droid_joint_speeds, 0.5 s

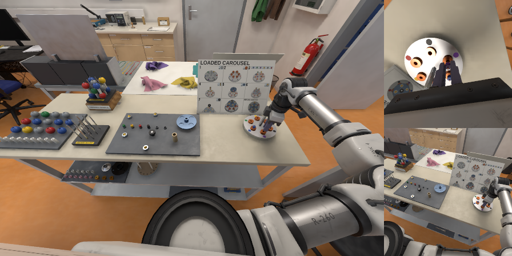R joints 80 98 -91 88 -82 90 -64, 699 -327 67, 0 0 -100, -95 31 0, 13. Torso joints 615. Base. Camera 248 6 544, 66 5 -75, 8 -100 0

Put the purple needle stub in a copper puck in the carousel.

[0.00, -0.04, -0.04, 0.01, -0.04, -0.04, 0.00, 1.00, 0.000, 0.000, 0.000, 0.000]
